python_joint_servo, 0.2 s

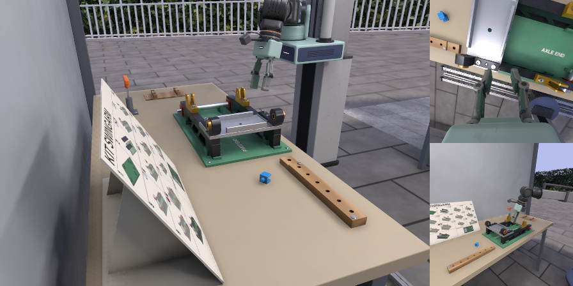R joints -55 94 175 175 -8 -79 39, 574 693 974, 26 14 -95, 29 -95 -6, 38. Torso joints 642. Base. Camera 1019 1576 1237, -28 -86 -43, -95 33 -3
arm.servo_j([-0.958, 1.644, 0.175, 0.175, -0.133, -1.372, 0.676])
arm.gripper.move(0.038)
torso.move(0.642)
base.move(0.000, 0.000, 0.000)

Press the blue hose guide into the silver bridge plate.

arm.servo_j([-0.985, 1.635, 0.199, 0.199, -0.176, -1.298, 0.641])
